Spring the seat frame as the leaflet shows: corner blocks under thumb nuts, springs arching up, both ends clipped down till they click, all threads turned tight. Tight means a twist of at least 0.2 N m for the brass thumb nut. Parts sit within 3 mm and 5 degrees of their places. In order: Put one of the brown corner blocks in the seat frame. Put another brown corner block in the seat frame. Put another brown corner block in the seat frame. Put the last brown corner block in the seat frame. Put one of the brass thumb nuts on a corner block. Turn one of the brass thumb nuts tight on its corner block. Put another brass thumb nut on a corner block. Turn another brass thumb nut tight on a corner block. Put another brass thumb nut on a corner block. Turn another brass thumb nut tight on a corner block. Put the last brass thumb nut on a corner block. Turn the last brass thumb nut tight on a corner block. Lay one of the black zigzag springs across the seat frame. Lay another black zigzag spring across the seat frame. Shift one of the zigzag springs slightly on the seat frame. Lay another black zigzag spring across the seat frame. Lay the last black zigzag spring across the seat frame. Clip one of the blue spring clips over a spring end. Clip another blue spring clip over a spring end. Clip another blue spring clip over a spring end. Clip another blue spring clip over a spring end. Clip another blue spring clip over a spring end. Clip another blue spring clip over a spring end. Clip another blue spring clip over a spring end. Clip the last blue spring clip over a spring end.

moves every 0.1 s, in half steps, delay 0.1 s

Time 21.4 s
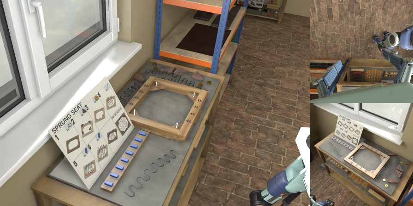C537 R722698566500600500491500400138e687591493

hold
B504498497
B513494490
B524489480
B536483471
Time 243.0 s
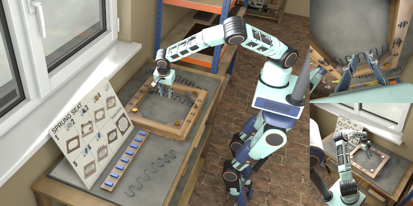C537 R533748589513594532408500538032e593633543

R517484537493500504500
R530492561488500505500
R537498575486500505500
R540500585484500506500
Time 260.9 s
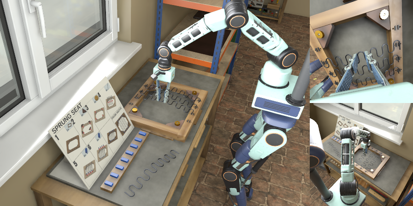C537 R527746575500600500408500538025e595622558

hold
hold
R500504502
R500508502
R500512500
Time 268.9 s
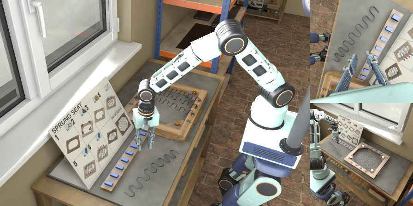C537 R507742483500600500405500470033e572612480

R520504464500466500500
R518506463500464500500
R519510466500462500500
R519514466500464500500
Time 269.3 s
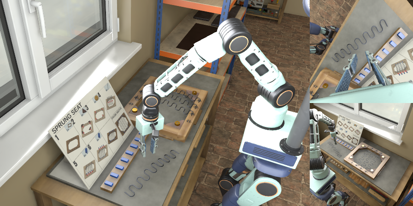C537 R511743474500600500418500443033e575611479

R517524465500466500500
R516534471500470500500
R509536482500480500500
R504530493
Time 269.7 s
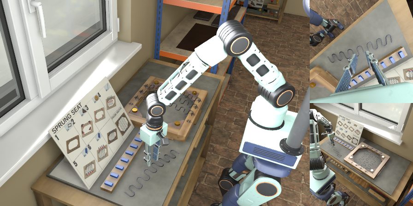C537 R515748468500600500433500426033e574612478

R500516498
R500504500
hold
R500500500
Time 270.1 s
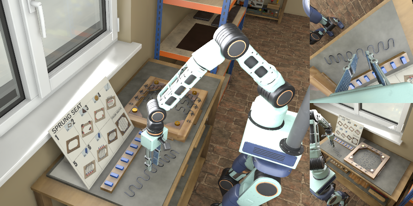C537 R515752467500600500435500424033e572614477

R500502500
R502510500498498500500
R506518501
R505526503500498498500
R506528501
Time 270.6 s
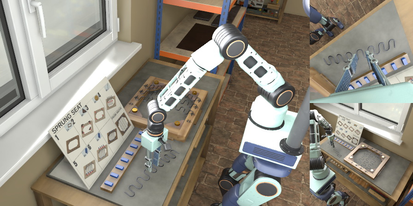C537 R516754467500600499436499424033e571615477

R502524500
R500518500
R500510500
hold
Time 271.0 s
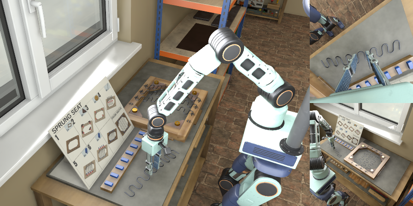C537 R516759467501600500436500423033e568618477

hold
R500500500500500500487
hold
hold
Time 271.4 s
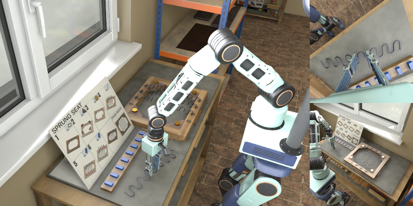C537 R517759467501600500436500423030e568618477

hold
hold
R500498500500500500492
hold
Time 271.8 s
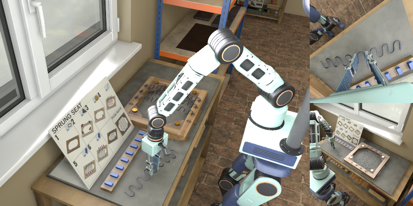C537 R517760467501600500436500423025e568618477

hold
hold
R500488500
R500470500
R502446507500502500500
